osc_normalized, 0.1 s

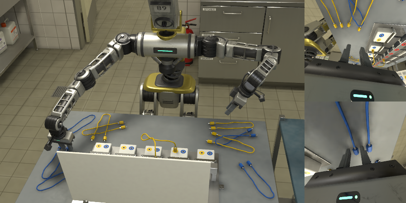R 508 -431 16, -31 4 -95, -12 -99 0, 28. L 379 319 202, -10 -47 -88, 98 -18 -1, 28. Base. Camera 1820 221 1240, -81 -14 -57, -15 99 -4

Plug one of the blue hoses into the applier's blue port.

[-0.001, -0.003, -0.011, 0.000, 0.000, 0.000, 0.99, 0.000, 0.000, 0.000, 0.000, 0.000, 0.000, 0.49, 0.000, 0.000, 0.000]
